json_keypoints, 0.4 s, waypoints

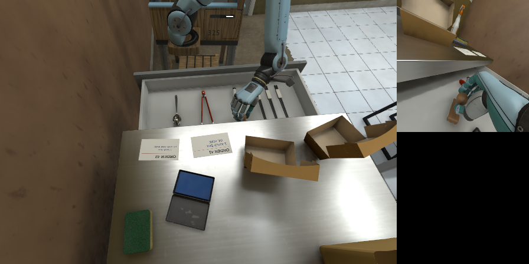R 705 208 65, 40 -11 -91, 56 -75 34, 28, tips 15 24 124, 20 66 126, 4 68 126, -12 59 122, -27 60 109. Camera 1126 43 702, -48 -2 -88, -3 100 -1
{"arm": {"points": [656.5, 221.2, 174.5, 691.4, 226.2, 57.3, 718.4, 190.3, 73.6], "thumb": [14.9, 23.9, 124.3], "index": [20.4, 65.7, 126.2], "middle": [3.9, 67.6, 125.7], "ring": [-12.3, 59.1, 121.7], "little": [-27.3, 60.5, 109.2]}}

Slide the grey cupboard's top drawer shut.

{"arm": {"points": [656.5, 221.2, 174.4, 686.1, 233.3, 54.0, 723.8, 183.1, 76.8], "thumb": [14.9, 15.9, 124.3], "index": [20.4, 77.7, 125.2], "middle": [3.9, 77.6, 124.8], "ring": [-12.3, 77.6, 121.7], "little": [-27.3, 80.0, 109.3]}}
